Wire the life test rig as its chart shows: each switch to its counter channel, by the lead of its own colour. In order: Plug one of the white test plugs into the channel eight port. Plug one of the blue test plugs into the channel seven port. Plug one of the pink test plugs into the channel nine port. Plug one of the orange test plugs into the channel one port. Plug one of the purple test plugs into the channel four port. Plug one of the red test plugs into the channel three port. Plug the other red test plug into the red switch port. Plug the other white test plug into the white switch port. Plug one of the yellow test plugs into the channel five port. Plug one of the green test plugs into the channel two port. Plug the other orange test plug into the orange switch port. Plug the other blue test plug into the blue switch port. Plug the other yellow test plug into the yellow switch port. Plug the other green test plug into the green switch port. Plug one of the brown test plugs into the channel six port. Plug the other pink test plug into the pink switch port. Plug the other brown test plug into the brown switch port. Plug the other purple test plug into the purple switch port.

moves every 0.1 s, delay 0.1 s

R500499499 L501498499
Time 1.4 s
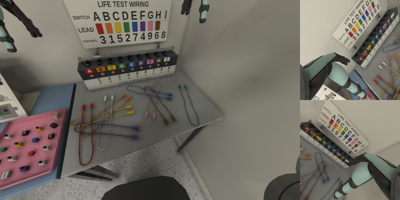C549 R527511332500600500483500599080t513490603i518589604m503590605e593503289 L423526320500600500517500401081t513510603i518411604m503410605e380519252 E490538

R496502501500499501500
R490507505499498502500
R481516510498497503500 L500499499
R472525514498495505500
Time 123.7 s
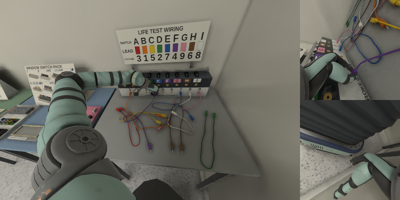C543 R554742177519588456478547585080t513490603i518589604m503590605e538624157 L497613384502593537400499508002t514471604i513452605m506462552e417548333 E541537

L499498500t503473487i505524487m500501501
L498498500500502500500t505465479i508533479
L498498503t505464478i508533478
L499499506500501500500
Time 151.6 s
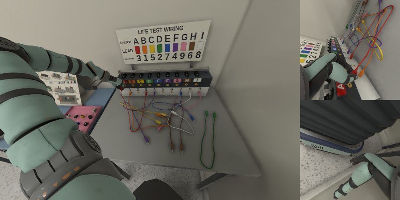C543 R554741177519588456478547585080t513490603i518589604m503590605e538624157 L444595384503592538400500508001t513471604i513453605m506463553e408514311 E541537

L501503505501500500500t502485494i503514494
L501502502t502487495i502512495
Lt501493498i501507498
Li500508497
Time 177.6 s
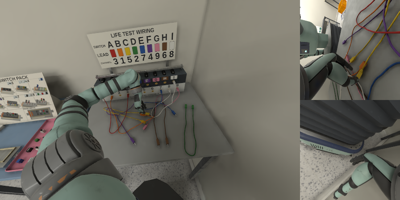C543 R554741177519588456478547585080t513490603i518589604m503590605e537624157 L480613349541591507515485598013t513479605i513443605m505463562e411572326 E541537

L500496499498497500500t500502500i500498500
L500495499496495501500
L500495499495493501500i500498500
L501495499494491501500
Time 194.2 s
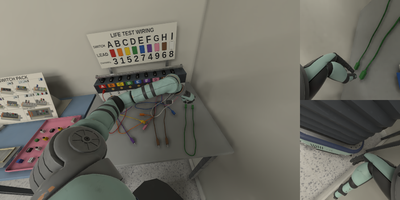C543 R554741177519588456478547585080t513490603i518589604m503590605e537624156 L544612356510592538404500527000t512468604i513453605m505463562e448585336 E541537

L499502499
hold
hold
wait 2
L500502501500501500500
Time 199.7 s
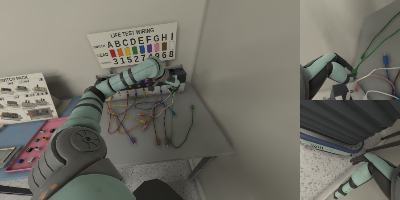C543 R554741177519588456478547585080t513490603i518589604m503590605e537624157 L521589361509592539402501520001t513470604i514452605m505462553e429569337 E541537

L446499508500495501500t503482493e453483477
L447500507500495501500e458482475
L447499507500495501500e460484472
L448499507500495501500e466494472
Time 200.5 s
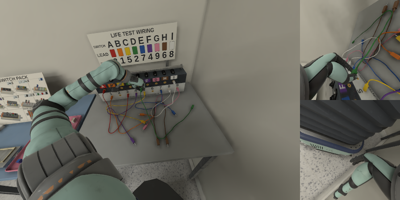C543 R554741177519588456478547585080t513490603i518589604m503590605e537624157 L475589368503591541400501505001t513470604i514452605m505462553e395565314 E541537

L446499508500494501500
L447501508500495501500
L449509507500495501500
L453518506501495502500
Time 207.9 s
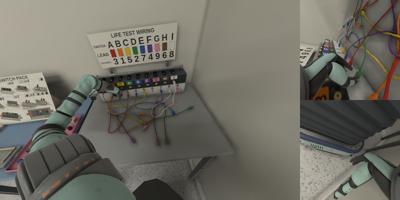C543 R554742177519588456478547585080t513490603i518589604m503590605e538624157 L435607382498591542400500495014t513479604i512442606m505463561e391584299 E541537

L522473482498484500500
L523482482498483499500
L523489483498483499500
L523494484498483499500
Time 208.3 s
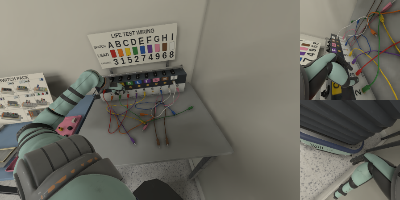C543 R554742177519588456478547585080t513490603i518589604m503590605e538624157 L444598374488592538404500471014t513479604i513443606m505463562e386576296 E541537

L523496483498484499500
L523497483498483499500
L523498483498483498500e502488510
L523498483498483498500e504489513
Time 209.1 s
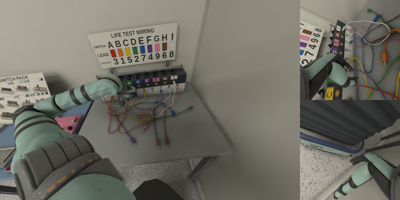C543 R554741177519588456478547585080t513490603i518589604m503590605e538624157 L463597359475594524431500427014t513479604i513443606m505463562e388562305 E541537

L523506483498483498500
L523509484499483498500e535432529
L517511488499487498500e554402519
L509511492499490498500e559413508
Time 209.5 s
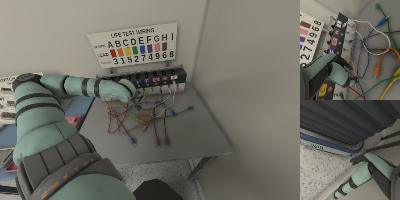C543 R554741177519588456478547585080t513490603i518589604m503590605e538624157 L473601352472595516452500413014t513479604i513443606m505463562e400540318 E541537

L508513492499492499500e551452507
L509514492499494499500e543478509
L509515493499494498500e535491510
L507515495499495498500e526501510
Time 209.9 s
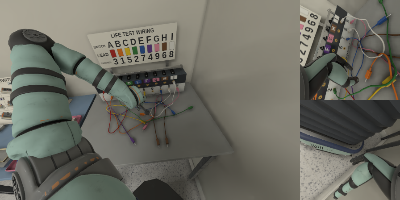C543 R554741177518588456478547585080t513490603i518589604m503590605e537624157 L476607350472595512462500408014t513479604i513443606m505463562e423514322 E541537

L504515496500497499500e516508510
L502510497e506509507
L500505498e500507504
Le497505502
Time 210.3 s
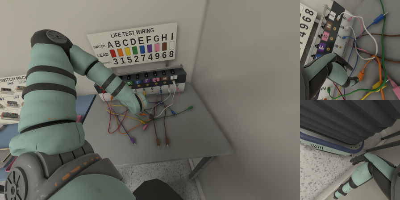C543 R554741177518588456478547585080t513490603i518589604m503590605e537624157 L478613348472595511466500406014t513479604i513443606m505463562e432516326 E541537

L500499499
hold
hold
hold
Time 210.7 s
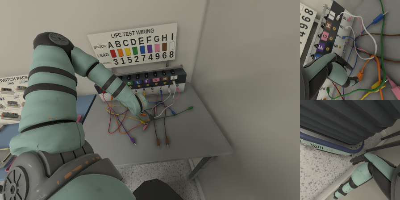C543 R554742177519588456478547585080t513490603i518589604m503590605e538624157 L478614348472596511466500406014t513479604i513443606m505463562e432517326 E541537

hold
hold
L498499499
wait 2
L500499499
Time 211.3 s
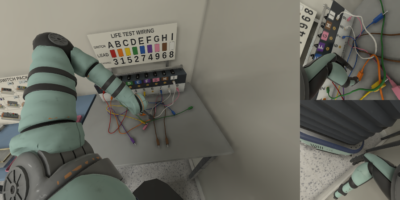C543 R554742177519588456478547585080t513490603i518589604m503590605e538624157 L478614348472596511466500406014t513479604i513443606m505463562e431517326 E541537

L498506499499500500500
L496513499499501500500
L497513499
L499510500
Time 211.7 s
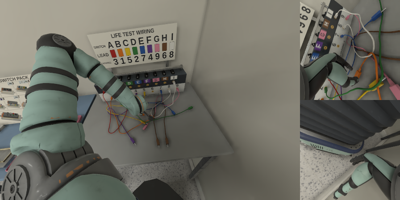C543 R554742177518588456478547585080t513490603i518589604m503590605e538624157 L477618348472596510465499406014t513479604i513443606m505463562e432519327 E541537

L500506499
L500503499
hold
hold
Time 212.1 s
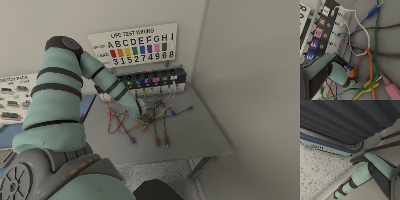C543 R554742177518588456478547585080t513490603i518589604m503590605e537624157 L477622348472596510465499406014t513479604i513443606m505463562e435520329 E541537

hold
Lt500497501i501507500
hold
Lt500496500i501508499
Lt500495500i501508500
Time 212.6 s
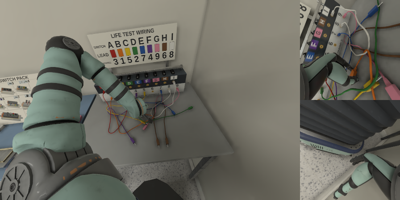C543 R554742177519588456478547585080t513490603i518589604m503590605e538624157 L477622349472596510465500406009t513477605i513448606m505463562e435520329 E541537

Lt500495500
Lt500495500i501507499
Lt500498499
Lt500494498i501510497m500500499
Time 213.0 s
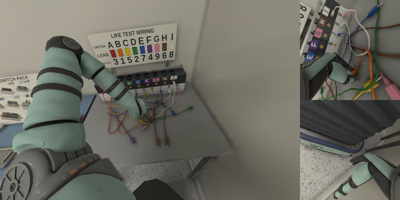C543 R554742177519588456478547585080t513490603i518589604m503590605e537624157 L477621349473596510465500406004t513474605i514452607m505463562e435520329 E541537

Lt501489496i502512495m500500497
Lt501489497i502510496
Lt501491497i502509496m500500497
Lt501492498i501507498m500500497
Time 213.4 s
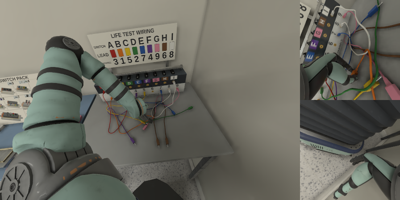C543 R554742177519588456478547585080t513490603i518589604m503590605e538624157 L477622349472596510465499406003t513474604i514454606m505463560e435520329 E541537

Lt500494498i500506498
Lt500495499m500500497
Lt501495499i501506498
Lm500500499
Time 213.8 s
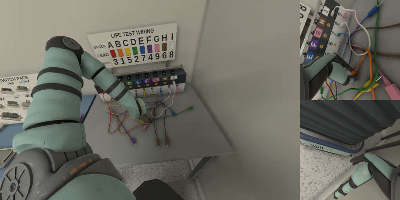C543 R554742177519588456478547585080t513490603i518589604m503590605e537624157 L477622348472596510465499406003t513474604i513454606m506463556e435520329 E541537

L499497499t501492498i501507498
L499493499t501490497i501508497m500500499
L499486499500501500500i501509497m500499498
L497476500500502500500i502510497
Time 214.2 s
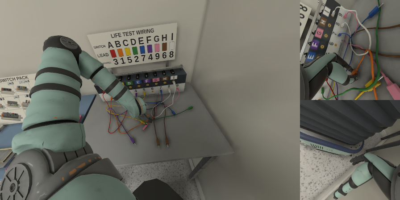C543 R554742177518588456478547585080t513490603i518589604m503590605e537624157 L476620348472596510465499407003t513474604i513454606m506463555e434520328 E541537

L493469502500504500500
L487470505501509500500t501490497i502511496m500500499
L482475508501513500500t502487496i502514494
L480481509500516500500t502485495i502516493e421586468
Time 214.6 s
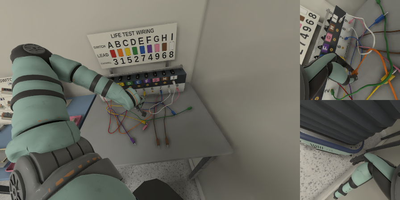C543 R554742177518588456478547585080t513490603i518589604m503590605e537624157 L472608351474596513455500411003t513473604i514454606m506462553e415522322 E541537

L478486510499517500500t502483494i503517493
L475488511500516500500t502481493i503518492
L476490510501516500500t503480493i504519491
L476492510501517501500
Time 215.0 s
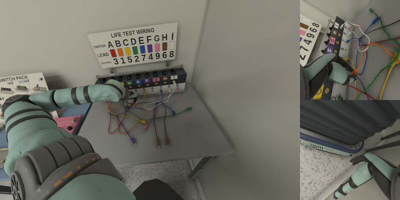C543 R554741177519588456478547585080t513490603i518589604m503590605e538624157 L464602355479596518434500425002t513473604i514454606m506462553e389552307 E541537

L476493511501517501500i503520491
L477493512500516500500
L477494511500516500500
L477493511500517500500
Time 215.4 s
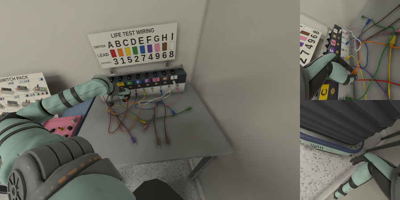C543 R554741177519588456478547585080t513490603i518589604m503590605e538624157 L453600361484596523418500443002t514472604i514454606m506462553e383561296 E541537

L477493511500517501500
L477493511501517501500
L477493511501517500500t500482493
L478493511500517500500
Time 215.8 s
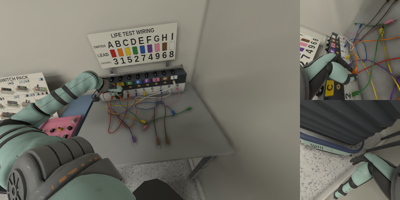C543 R554741177519588456478547585080t513490603i518589604m503590605e537624157 L443597366491596526406500466002t515472604i513453606m506462553e381564292 E541537

L478493511500516501500t498487495i503517493m500500499
L477491511500516501500t498493498i502511496
L477491511500517500500t497493498
L481494512500515500500
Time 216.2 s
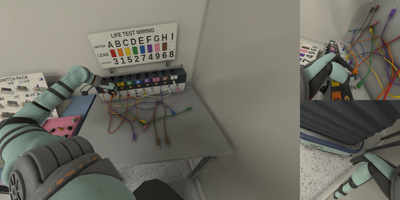C543 R554741177519588456478547585080t513490603i518589604m503590605e538624157 L434594371498596527400501491003t515473604i514453606m506462552e382565294 E541537

L485500513500511501500
L491504512500506501500
L496505509500503501500
L499504506
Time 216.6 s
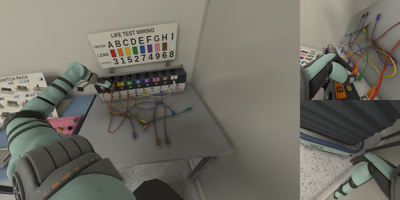C543 R554741177519588456478547585080t513490603i518589604m503590605e538624157 L428596377502596527400501506003t514473604i514453606m506462552e385564300 E541537

L500503503
L500501501
hold
hold
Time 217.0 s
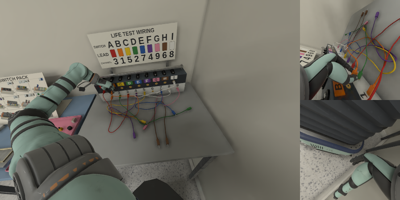C543 R554741177519588456478547585080t513490603i518589604m503590605e538624157 L428597379502596527400500506003t514473604i514453606m506462552e386564302 E541537

L500498499
hold
hold
L501498499
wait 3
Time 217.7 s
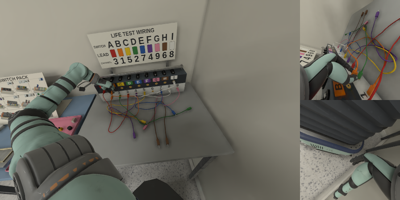C543 R554741177519588456478547585080t513490603i518589604m503590605e538624157 L428597379502596527400500506003t513473604i514453606m506462552e387564302 E541537

hold
L500499501501502500500
L500499502501504500500
L500499502501504500500
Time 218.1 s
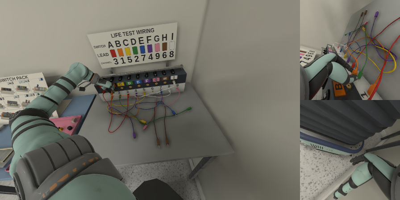C543 R554741177519588456478547585080t513490603i518589604m503590605e538624157 L428597379502596528400500508003t513473604i514453606m506462552e387564302 E541537

L500499502501502500500
L500498502
L499498503
L500498503
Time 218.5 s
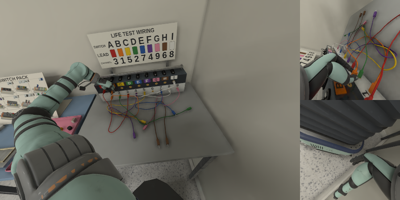C543 R554741177519588456478547585080t513490603i518589604m503590605e538624157 L428598381503596528401500511003t513473604i514453606m506462552e388564304 E541537

L500498502
L500498501
Lt500490497i502512496
Lt499488496i502514495
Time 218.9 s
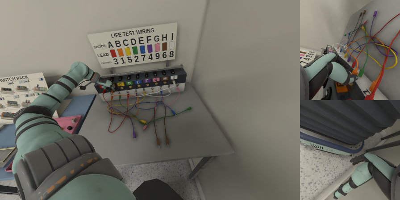C543 R554741177519588456478547585080t513490603i518589604m503590605e538624157 L428597382503596528401500511003t514473604i514453606m506462552e388564305 E541537

Lt500486496i503516494
Lt500485495i503518493
Lt500483494i502519491
Lt499482493i499520491
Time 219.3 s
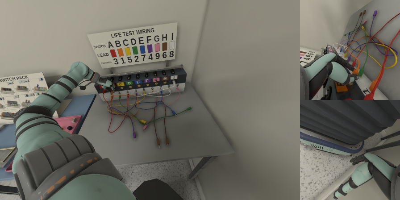C543 R554741177519588456478547585080t513490603i518589604m503590605e538624157 L428598382503596528401500511002t515473604i517454606m506462552e389564305 E541537

Lt500481493
Lt500481493i504520491
Lt500483494i504519491
L500498499502501499500t499485495i503518492
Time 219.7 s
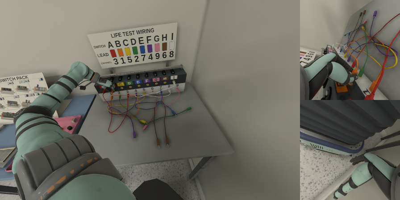C543 R554741177519588456478547585080t513490603i518589604m503590605e538624157 L428597382503596528401500511002t514472604i513453606m506462552e388564305 E541537

L500498499505501499500t499486495i503517493
L500498499505501499500t499487496i502516494
Li501515494
L501498499501500500500t499488496i502515494
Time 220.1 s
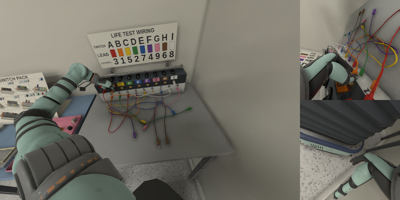C543 R554741177519588456478547585080t513490603i518589604m503590605e538624157 L428597382505594533401501512002t514472604i513453606m506462552e388566303 E541537

hold
Lt499490497i500513495
L500498499t500480492i503523489m500500502
L498499499t502468484i506534479
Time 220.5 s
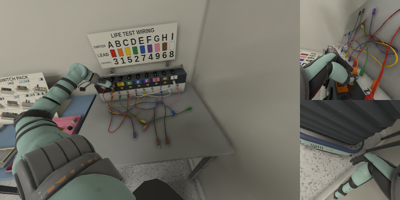C543 R554741177519588456478547585080t513490603i518589604m503590605e538624157 L428597382505594534401501512002t514473604i514453606m506462552e388566303 E541537

L497499501t504463479i509538473m500500501
L497499504t504463478i509539472
L498499507t504464479m500500499
L498499509
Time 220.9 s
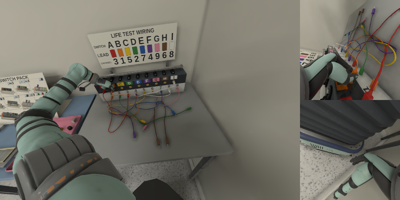C543 R554741177519588456478547585080t513490603i518589604m503590605e537624157 L426598383505594534401501512000t514470604i514453606m506462554e388567304 E541537

L497499510
L497500511
L497501510t501468481i509541471
hold
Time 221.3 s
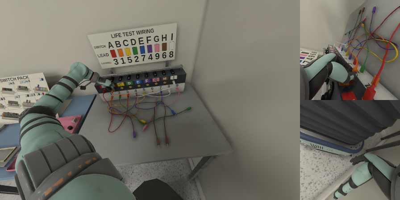C543 R554742178518588456478547585080t513490603i518589604m503590605e537624158 L426597386505594534401501512000t518467603i513450607m506462553e389566307 E541537

L500500502t499471483
L502499499
L503498499t498472483i510544468
hold
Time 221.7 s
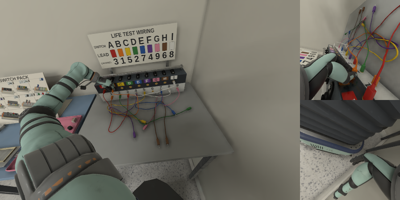C543 R554741177519588456478547585080t513490603i518589604m503590605e538624157 L427597386505594534401501512000t517467603i513450607m506462553e390566307 E541537

L502498499
hold
L501498500
Lt497475488i508538476m500500499
L501498498t497474487i508539474
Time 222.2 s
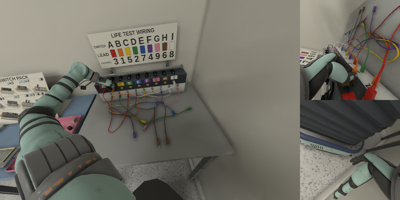C543 R554741177519588456478547585080t513490603i518589604m503590605e538624157 L427597385505594534401501512000t516468603i513451606m506462553e390566306 E541537

Lt498471484i509542470
L500499498i509540472
L500499498500500499500t498484494i504523490
Lt501500500i500500501
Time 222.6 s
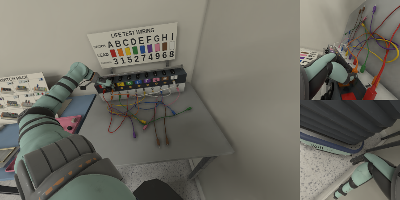C543 R554741177519588456478547585080t513490603i518589604m503590605e538624157 L427597385505594534401501512000t515469603i513452606m506462552e389566305 E541537

Lt500501500i500499500
Lt500501500i500499500
Lt500502499i500499499
Lt500502499i500498499
